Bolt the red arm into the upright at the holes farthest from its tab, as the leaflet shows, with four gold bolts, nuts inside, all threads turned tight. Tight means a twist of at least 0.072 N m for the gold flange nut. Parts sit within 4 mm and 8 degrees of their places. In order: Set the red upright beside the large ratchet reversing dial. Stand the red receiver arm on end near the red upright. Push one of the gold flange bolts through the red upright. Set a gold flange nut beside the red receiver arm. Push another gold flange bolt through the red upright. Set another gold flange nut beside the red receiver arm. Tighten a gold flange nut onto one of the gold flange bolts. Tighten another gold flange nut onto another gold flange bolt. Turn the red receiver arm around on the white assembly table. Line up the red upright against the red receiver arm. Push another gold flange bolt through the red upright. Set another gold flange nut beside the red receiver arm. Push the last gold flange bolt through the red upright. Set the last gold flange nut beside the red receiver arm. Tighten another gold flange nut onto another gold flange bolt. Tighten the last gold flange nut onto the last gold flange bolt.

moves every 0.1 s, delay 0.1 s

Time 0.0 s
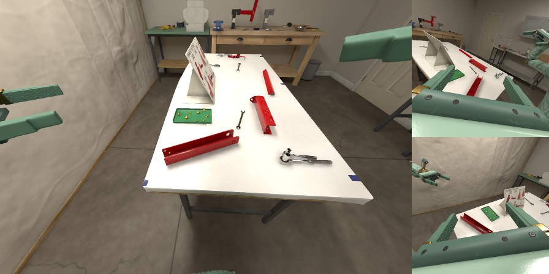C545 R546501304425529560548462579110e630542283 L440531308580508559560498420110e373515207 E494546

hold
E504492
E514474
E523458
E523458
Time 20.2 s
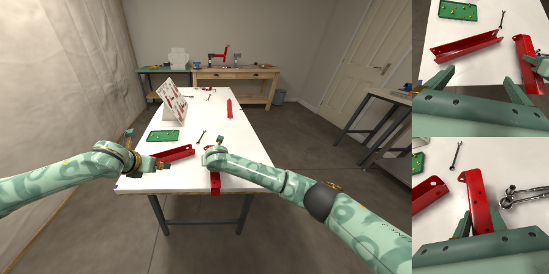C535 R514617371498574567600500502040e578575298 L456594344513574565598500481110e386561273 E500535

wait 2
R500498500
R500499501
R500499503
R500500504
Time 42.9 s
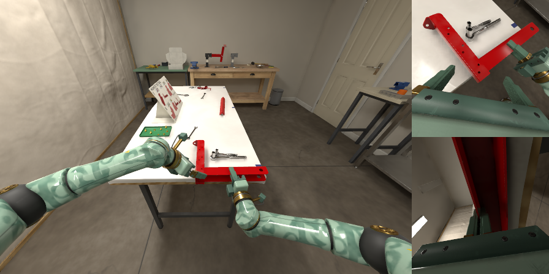C535 R533616359484500599501600500003e603589278 L495606350548577542566500425110e407568289 E500535

R498497498501501500500
hold
R498497498
hold
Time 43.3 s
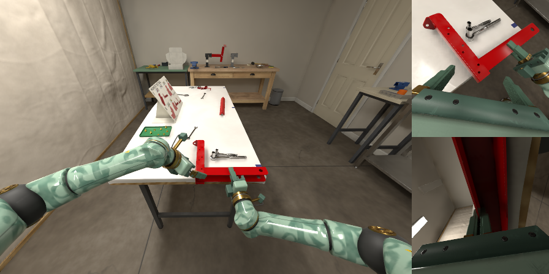C535 R533616359486500599501600500003e603589278 L495606350548577542566500425110e407568289 E500535

hold
R500497499
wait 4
R500497500
hold
hold
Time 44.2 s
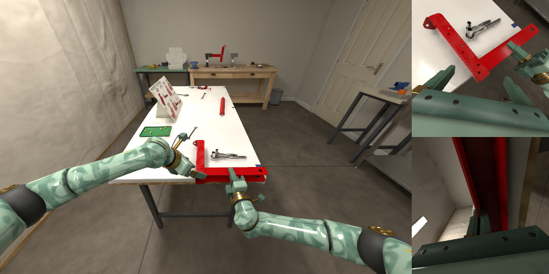C535 R532616359485500599501600500003e602589278 L495606350548577542566500425110e407568289 E500535

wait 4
R500498499500500500515
hold
hold
hold
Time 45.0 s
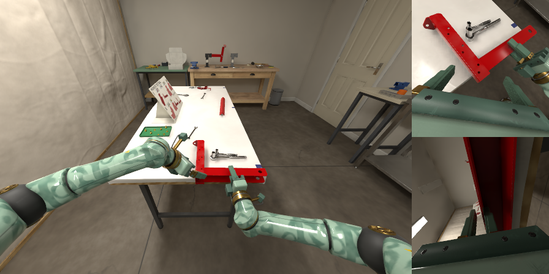C535 R532615359486500599500600500018e602589278 L495606350548577543566500425110e407568289 E500535

hold
hold
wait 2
R500501499
hold
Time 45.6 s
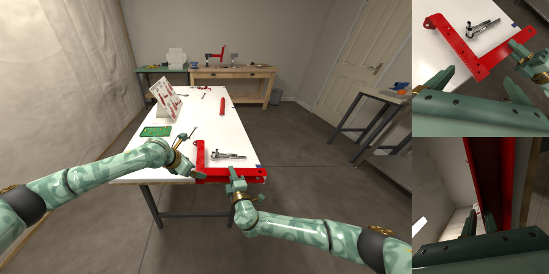C535 R532615359485500599501600500018e602589278 L495606350548577542566500425110e407568289 E500535

hold
R500500500
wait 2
R500500498
R500500496
R501500490 L500497499
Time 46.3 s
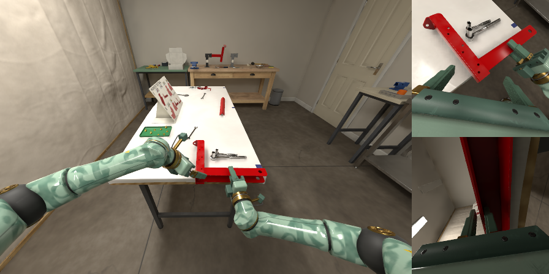C535 R532616359485500599501600500018e602590278 L495606350548577543566500425110e407568289 E500535

R502500484 L498494499
R503500479 L491488499500496499500
R503500476e508502490 L482484498500491499500
R503499477e507502491 L470486497501485500500
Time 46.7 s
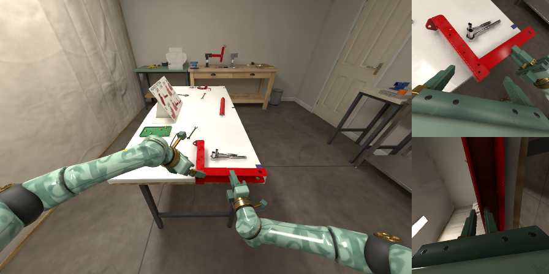C535 R533616352485500599501600500018e605591275 L493603350548576544568500426110e405567288 E500535

R503499480e507502491 L461489496501480500500
R501492487e506500495 L456492495500478499500
R501483493e506497499 L455493495500478499500
R500471497e507492502 L455493496501478500500
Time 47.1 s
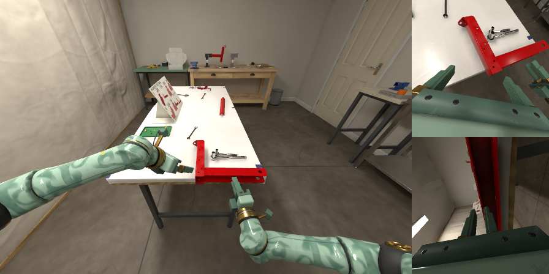C535 R534615344485500599501600500018e608591271 L477598348534575556585500448110e396564282 E500535

R500460498e508489505 L457493496501479500500
R500455498e508487506 L467495496500484500500
R500457499e506488506 L478497497500489500500
R500466500e504491505 L489498499500494500500
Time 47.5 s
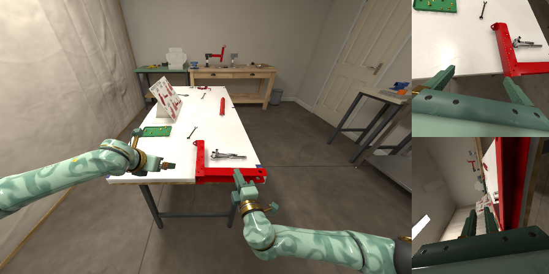C535 R534599343485500599501600500018e612587273 L460595346517574565597500475110e388561275 E500535

R500477499e502494504
R500487499
L500500499
hold
